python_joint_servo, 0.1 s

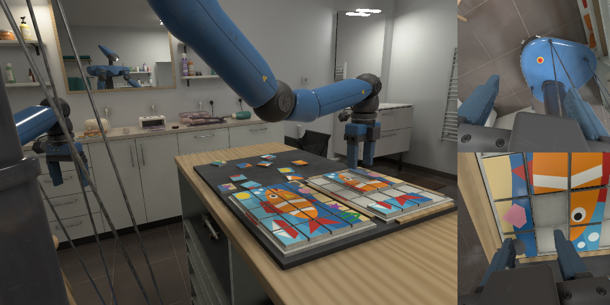R joints 49 38 62 0 -99 92, 455 -648 925, 0 0 -100, -63 77 0, 56. L joints 1 -31 140 0 -109 -1, 235 216 911, 0 0 -100, 0 -100 0, 94. Torso joints 733. Base. Camera -368 -460 1172, 93 25 -25, 25 -97 -6
right.servo_j([0.856, 0.661, 1.075, 0.001, -1.733, 1.600])
right.gripper.move(0.056)
left.servo_j([0.013, -0.550, 2.446, 0.003, -1.896, -0.013])
left.gripper.move(0.094)
torso.move(0.733)
base.move(0.000, 0.000, 0.000)

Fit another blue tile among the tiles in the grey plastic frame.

right.servo_j([0.765, 0.571, 1.240, 0.001, -1.808, 1.604])
left.servo_j([0.015, -0.549, 2.445, 0.004, -1.896, -0.015])
